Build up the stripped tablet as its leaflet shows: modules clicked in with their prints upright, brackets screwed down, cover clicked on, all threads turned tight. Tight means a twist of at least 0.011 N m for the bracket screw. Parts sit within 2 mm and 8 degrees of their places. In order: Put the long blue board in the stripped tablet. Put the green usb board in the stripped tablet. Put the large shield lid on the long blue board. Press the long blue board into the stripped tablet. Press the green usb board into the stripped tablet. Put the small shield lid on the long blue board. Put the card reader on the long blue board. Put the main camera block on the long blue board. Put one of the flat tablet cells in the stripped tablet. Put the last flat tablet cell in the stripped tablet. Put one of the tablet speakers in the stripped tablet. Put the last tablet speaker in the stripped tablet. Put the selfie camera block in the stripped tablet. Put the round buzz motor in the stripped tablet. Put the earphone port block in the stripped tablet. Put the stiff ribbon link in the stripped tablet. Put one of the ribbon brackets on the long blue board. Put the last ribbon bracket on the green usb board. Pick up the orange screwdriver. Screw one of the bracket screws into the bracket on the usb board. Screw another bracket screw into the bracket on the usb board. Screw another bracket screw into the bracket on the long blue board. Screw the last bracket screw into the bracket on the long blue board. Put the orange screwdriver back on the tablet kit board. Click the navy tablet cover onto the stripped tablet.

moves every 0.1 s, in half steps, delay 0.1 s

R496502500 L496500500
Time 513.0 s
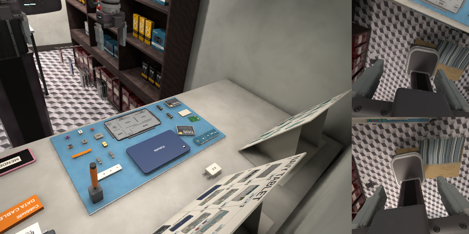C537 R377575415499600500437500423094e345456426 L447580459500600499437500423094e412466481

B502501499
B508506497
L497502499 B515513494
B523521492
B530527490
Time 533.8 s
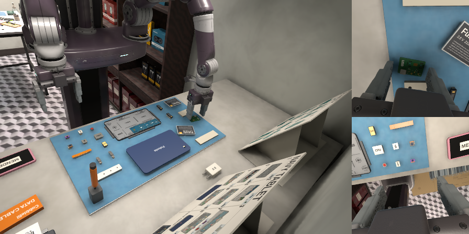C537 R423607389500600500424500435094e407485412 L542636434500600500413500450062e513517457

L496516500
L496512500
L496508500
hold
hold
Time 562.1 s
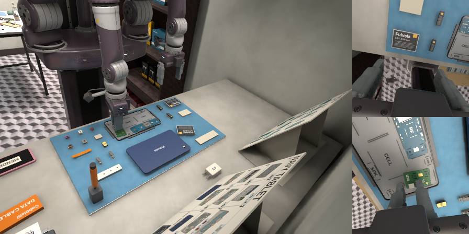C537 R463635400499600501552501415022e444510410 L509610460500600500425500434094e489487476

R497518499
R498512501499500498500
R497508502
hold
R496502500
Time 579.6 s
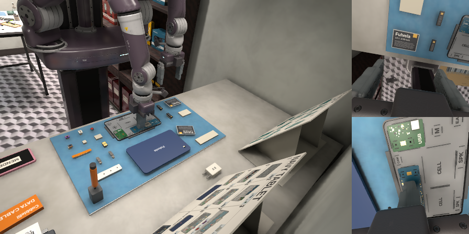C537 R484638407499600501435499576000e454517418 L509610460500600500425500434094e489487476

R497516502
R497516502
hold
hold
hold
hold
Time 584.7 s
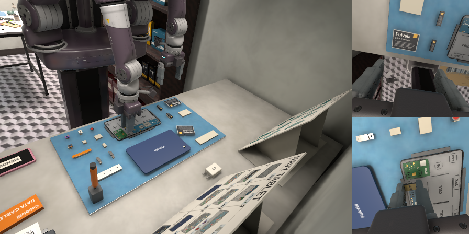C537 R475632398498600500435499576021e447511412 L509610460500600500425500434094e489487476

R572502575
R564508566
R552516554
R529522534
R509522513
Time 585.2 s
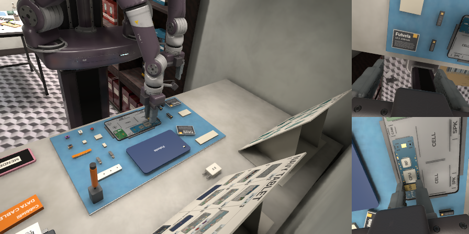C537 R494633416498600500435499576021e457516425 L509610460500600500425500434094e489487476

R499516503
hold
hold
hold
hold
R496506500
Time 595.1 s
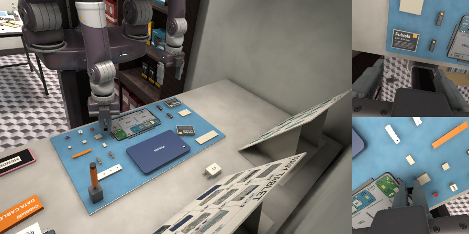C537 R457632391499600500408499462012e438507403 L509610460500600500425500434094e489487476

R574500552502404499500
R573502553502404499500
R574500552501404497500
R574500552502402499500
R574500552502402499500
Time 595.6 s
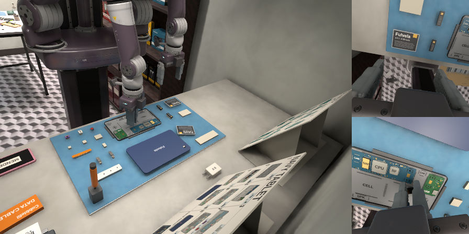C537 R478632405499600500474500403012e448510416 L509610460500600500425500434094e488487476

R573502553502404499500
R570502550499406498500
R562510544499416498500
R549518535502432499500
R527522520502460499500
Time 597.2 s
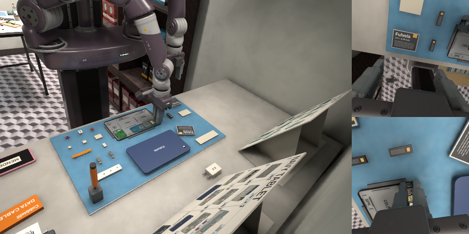C537 R500639420499600500565501424012e460522428 L509610460500600500425500434094e488487476

R497502499500500500505
hold
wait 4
R496500500
R494494499
R494490499
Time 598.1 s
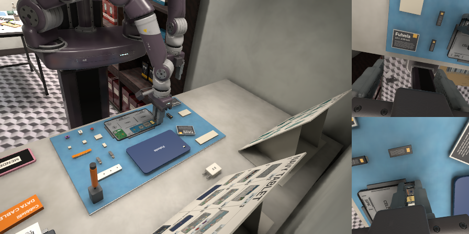C537 R500639420499600500565501424017e461522427 L509610460500600500425500434094e488487476

R494492499
hold
hold
hold
R496500500500500500483
hold
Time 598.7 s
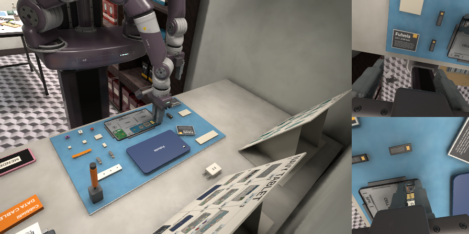C537 R500637419499600500565501424017e460521427 L509610460500600500425500434094e488487476

hold
hold
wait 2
R497504502
R497510502
R497512499
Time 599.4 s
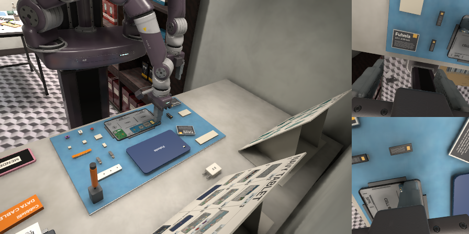C537 R500638420499600500565501424000e460521427 L509610460500600500425500434094e488487476

R496516500
R496516500
R496516500
hold
hold
R496496500 L503518498500534500470
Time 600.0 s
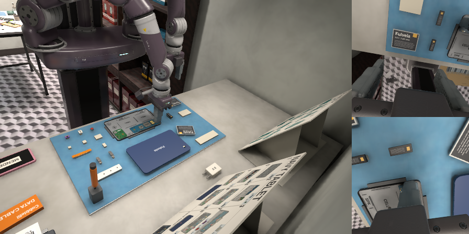C537 R500638420499600500565501424000e460522427 L508610460500600500425500434094e489487476

R492474498501502497540 L509534496500570500500
R472456490501514497540 L511542495499586498500
R445452481500530500540 L509544496499594498500
R422460472500544500540 L509546496499596498500
R409468466500550500540 L511546495499596498500
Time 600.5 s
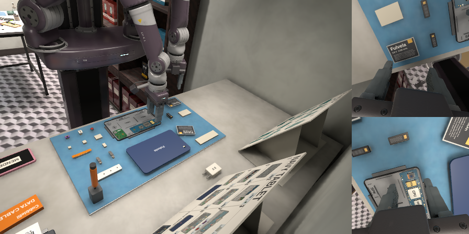C537 R494631417500600500556500417050e455514426 L512619459500600499401500490064e496494471

R406470461501554502516 L512548497499596498500
R406470461501554502500 L512546497499592498500
R404472462499554503500 L508536497499574498500
R402472463499556503500 L505524497499552498500
R404470462501554502500 L502510499499526498500
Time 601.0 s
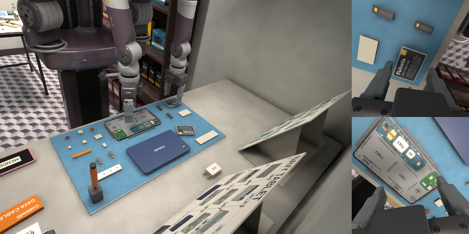C537 R470622407500600500509500400094e441501419 L516631458500600499426500568064e504505466

R404470462501554502500 L498502501
R404472462499556503500
R404472462499554503500 L497500499500500500500
R404472462501554502500
R407472463500554500500
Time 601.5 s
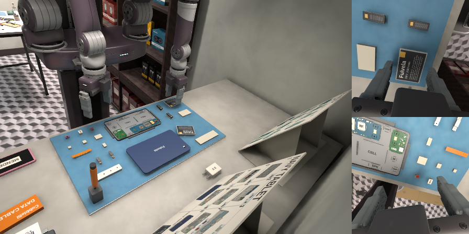C537 R445614397500600501459501409094e423491413 L516633458500600499435501576064e505507466

R413474466498548501500
R427480471499540503500
R446486480499528503500
R465492487499518503500
R483496492
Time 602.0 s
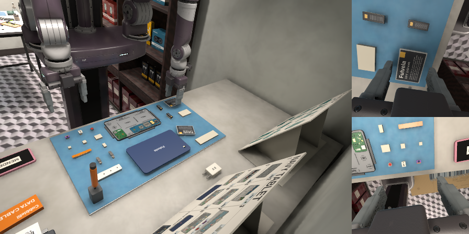C537 R426607390500600501426501432094e409486412 L516633458500600499435501576064e505507466

hold
hold
hold
hold
hold
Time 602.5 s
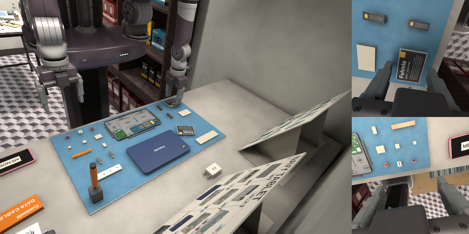C537 R424607389499600500424500435094e408485412 L516633458500600499435501576064e505507466

R493502500
hold
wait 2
L497510502502500499500e509518499
Re511504495 L497520502e507528500
L497520502e509530499
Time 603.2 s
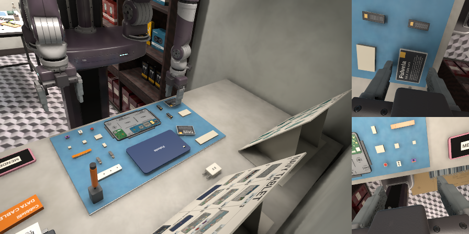C537 R424607389499600500424500435094e407486413 L516634458500600499435501576064e505508466

L497514502501500497500e513520494
L496508500e513516494
L497504499e511510495
hold
hold
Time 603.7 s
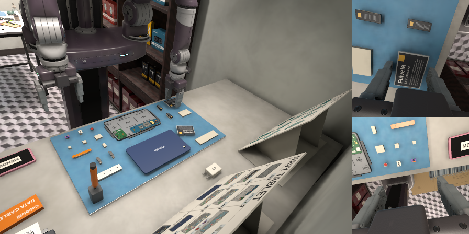C537 R424607389499600500424500435094e408485412 L517637458501600499435501576064e505511466

hold
L494500502502500499485
hold
hold
hold
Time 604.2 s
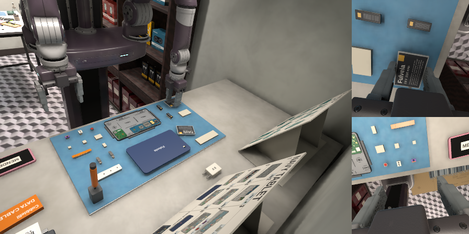C537 R424607389499600500424500435094e408485412 L516637458501600500435501576052e504511466

hold
L497502502500500500496
hold
L496500500
L493490500
L494474499
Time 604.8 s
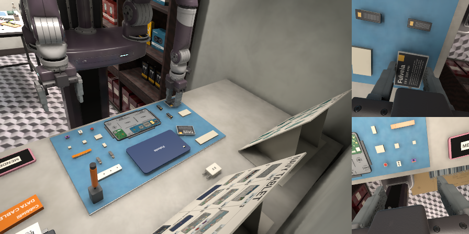C537 R424607389499600500424500435094e408485412 L517637458500600500435500576051e505511466

L485468488
L466476470
L447488451502500499500
L438494438
L432500432
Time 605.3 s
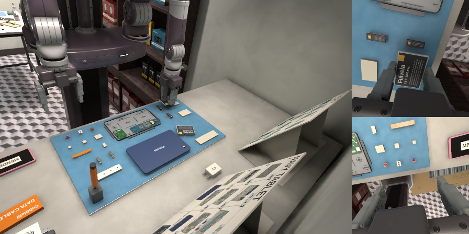C537 R424607389499600500424500435094e408485412 L509631450501600500435500576051e497505463

L430502433
L430502433
L429502434
L436506439
L447516451
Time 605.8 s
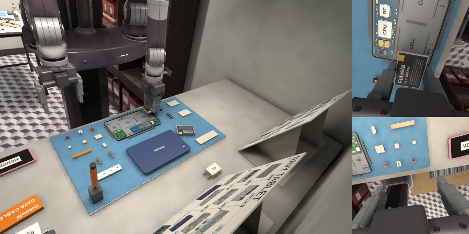C537 R424607389499600500424500435094e408485412 L491631432501600500435500576051e482507451

L465522468
L483524485
L493518497
hold
hold
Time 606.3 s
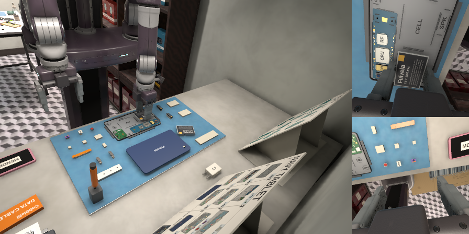C537 R424607389499600500424500435094e408485413 L486636426500600500435500576051e478512445

hold
L496506498
L496512498
L497510499
hold
L496502500
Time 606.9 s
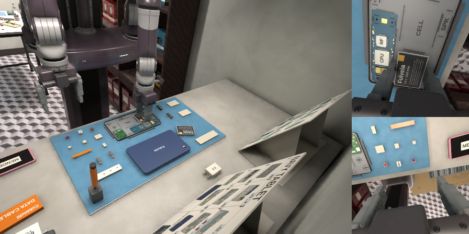C537 R424607389499600500424500435094e408485412 L486638425500600500435500576051e478513444

L496502500501500497510
L497502499501502497505
L497500499500500500500
L497500499
hold
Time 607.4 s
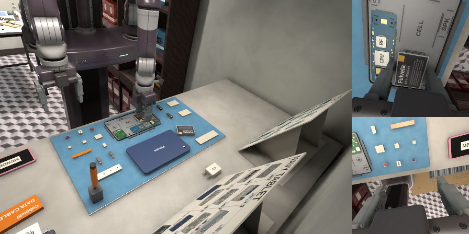C537 R423607389499600500424500435094e408485412 L486638425501600500435500576056e478514444

hold
hold
L496494500
L496490500
hold
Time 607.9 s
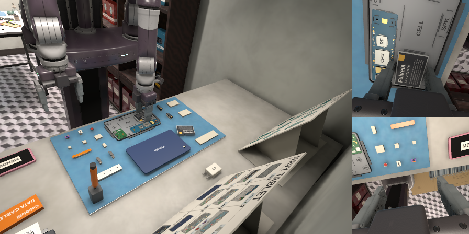C537 R424607389499600500424500435094e408485413 L486637425500600500435500576056e478513444

hold
L498500501500500500464
hold
hold
hold
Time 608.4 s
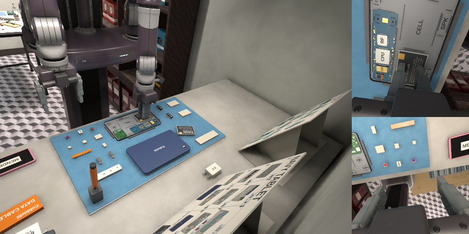C537 R424607389499600500424500435094e408485413 L486636426500600500435500576020e478512445

L496502500
L496508500
L496512500
L497514499
L497516499
hold
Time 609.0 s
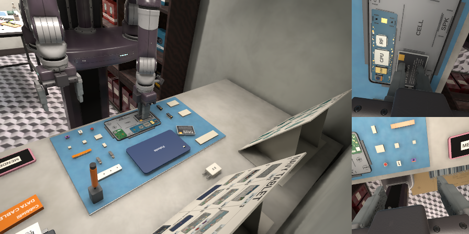C537 R423607389499600500424500435094e408485412 L486637426500600499435501576020e478513444

R498502497
hold
hold
hold
L497496499
L502476499502502499540
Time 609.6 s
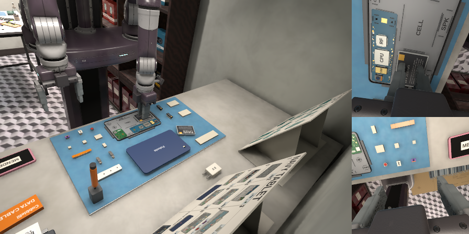C537 R423607389499600500424500435094e408486412 L486637426500600500435500576020e478513444

L519466492501508497540
L536470486499516498529
L552484481500520500500
L561496477500522500500
L566502476502524499500
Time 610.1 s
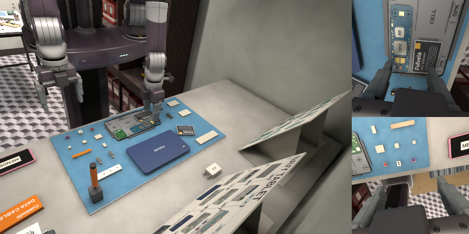C537 R423607389499600500424500435094e408485413 L496631422500600500445500583064e482509447

L564504478501524497500
L563504476499522498500
L563502476499522498500
L566502476499524498500
L564502478499524498500
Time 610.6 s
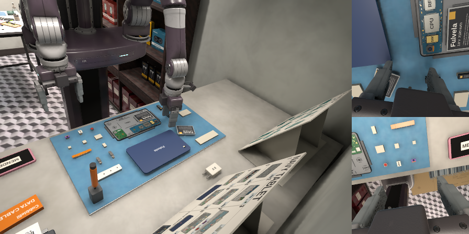C537 R424607389499600500424500435094e407485413 L514632416500600500465500594064e493514446

L561502477499522498500
L555502479501520497500
L540502484501514497500
L525500491499508498500
L509498496499504498500
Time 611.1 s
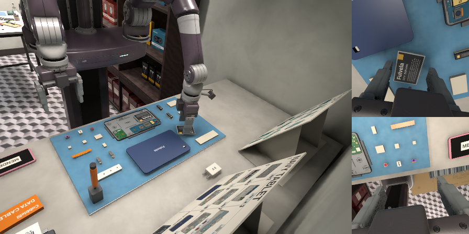C537 R424607389499600500424500435094e407485413 L530632410501600500482500598064e501520446

L500500500
hold
L496500500500500500500
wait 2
L497512502
L497522502
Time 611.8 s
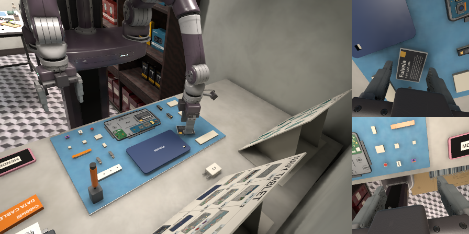C537 R424607389499600500424500435094e408485413 L530632410501600500483500599064e502520446

L498522501
L497516502
L497508502
hold
hold
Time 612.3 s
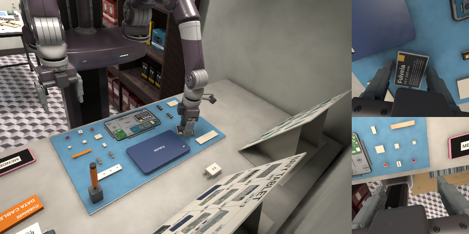C537 R424607389499600500424500435094e408485413 L531637410501600500483500599064e503524445

L496500500500500500485
hold
hold
L498502501499500498496
hold
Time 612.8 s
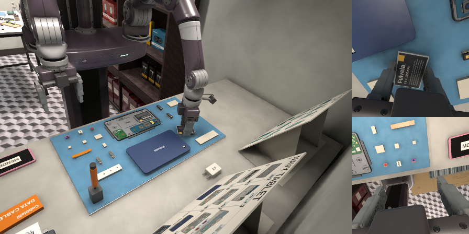C537 R424607389499600500424500435094e408485413 L531637410501600500483500599052e503524445

L497502502500500500500
hold
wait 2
L496500500
L496496500
L496480500
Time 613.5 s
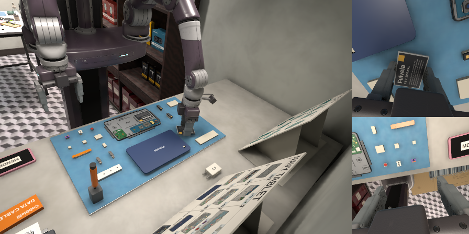C537 R424607389499600500424500435094e408485413 L531637410501600500483501599051e503524445

L488466500
L462470503500492500500
L432482506500482500500
L412492504500476500500
L401498505501474502500
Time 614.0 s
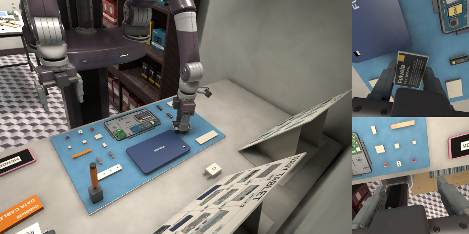C537 R424607389499600500424500435094e407485413 L523631411501600499477501597051e498517446

L397500507501474502500
L398500509500474500500
L397502507500474500500
L397502507501474502500
L397500507501474502500
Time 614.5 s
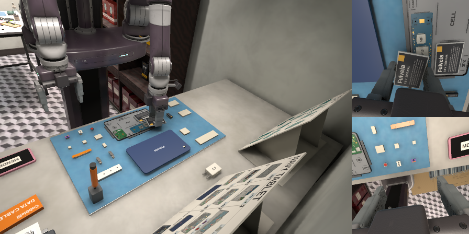C537 R424607389499600500424500435094e408485413 L496631412502600499454501589051e482512444

L400502508501476502500
L415510505498478501500
L434520505500482500500
L461524502
L482522502
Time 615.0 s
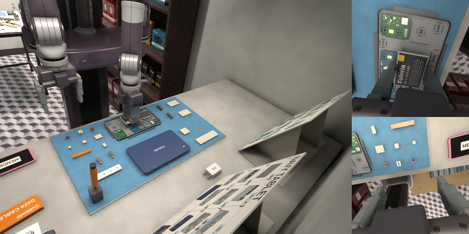C537 R423607389499600500424500435094e408485413 L473633413502600500436501577051e467512442

L494514502
hold
hold
hold
L494506499500498500500
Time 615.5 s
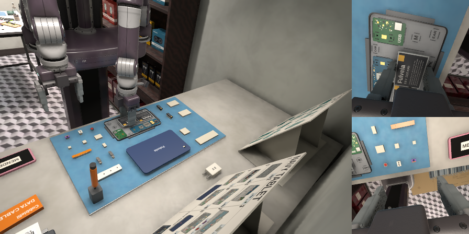C537 R424607389499600500424500435094e408485413 L471636414501600500435501576051e466514440

L494512499
L496510498
L497506499
hold
L496502500500500500510
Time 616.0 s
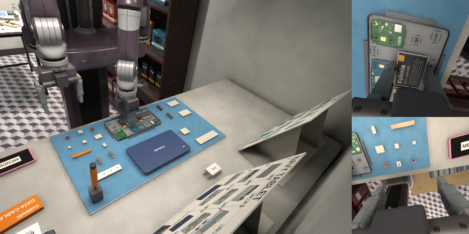C537 R424607389499600500424500435094e408485413 L471638413501600500435500576051e466516439

L496502500500500500505
hold
hold
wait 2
L498500501
L498496501
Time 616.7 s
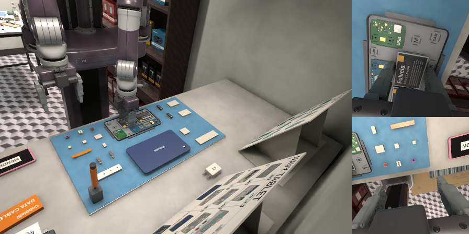C537 R424607389499600500424500435094e408485412 L471638413500600500435501576056e466516439

L497492499
L497492499
hold
hold
L496502500499500498464
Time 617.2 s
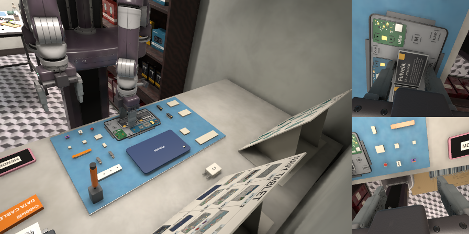C537 R424607389499600500424500435094e408485413 L471636413500600500435500576056e466515440

hold
hold
hold
hold
L497506499
L497512499
